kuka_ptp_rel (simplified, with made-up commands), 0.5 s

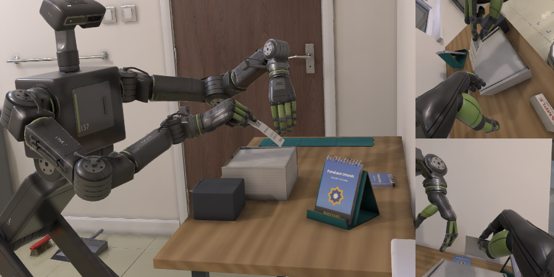R joints 61 12 -74 102 -28 -52 100, 553 149 199, 67 61 -43, 54 0 84, 0, tips 15 38 124, 17 49 125, 6 45 65, -10 42 58, -22 41 52. L joints 76 41 -43 70 80 -99 -45, 565 306 157, -1 22 -98, -40 89 21, 82, tips 15 2 124, 21 -95 126, 4 -95 125, -12 -96 121, -28 -96 107. Torso joints 323. Base. Camera 1298 -1284 539, -52 82 -23, 85 51 -7

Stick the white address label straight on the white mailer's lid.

R: PTP_REL {A1 -0.60, A2 -0.60, A3 -0.13, A4 -0.94, A5 -1.02, A6 0.41, A7 0.41}
L: PTP_REL {A1 -0.02, A2 0.02, A3 0.01, A4 -0.08, A5 0.01, A6 0.02, A7 -0.08}
L: GRIP(82.2)
